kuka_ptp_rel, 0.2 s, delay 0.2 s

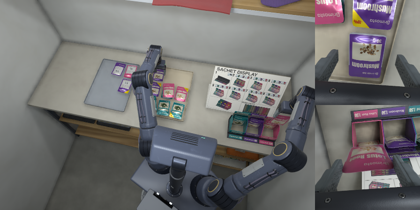R joints 4 39 8 54 -26 89 -19, 581 -287 240, -3 -1 -100, -38 93 0, 80. L joints 28 44 -1 59 -18 68 1, 534 507 86, 0 0 -100, -41 91 0, 92. Torso joints 534. Base. Camera -139 -43 1305, 34 30 -89, 57 -82 -5

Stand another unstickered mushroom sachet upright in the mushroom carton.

R: PTP_REL {A1 1.45, A2 1.59, A3 -0.22, A4 2.56, A5 0.37, A6 -3.91, A7 0.02}
R: GRIP(77.5)
L: PTP_REL {A1 0.41, A2 1.66, A3 -0.19, A4 0.39, A5 -0.04, A6 -2.13, A7 0.14}
L: GRIP(86.2)
